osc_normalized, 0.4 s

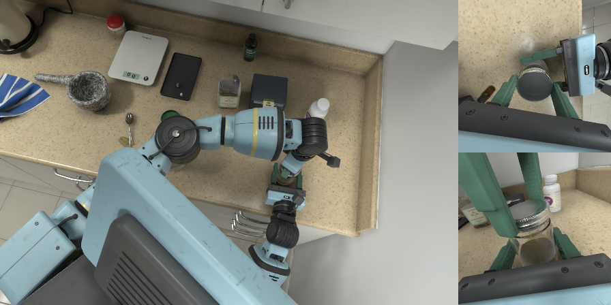R 607 18 52, 83 53 -17, 54 -84 0, 64. L 601 14 111, 0 -2 -100, -100 -7 0, 61. Base. Camera 228 -15 962, 30 21 -93, 68 -73 5

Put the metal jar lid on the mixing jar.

[0.000, 0.000, 0.000, 0.000, 0.000, 0.000, 0.02, 0.029, 0.002, 0.001, 0.000, 0.000, 0.000, 0.07, 0.000, 0.000, 0.000]
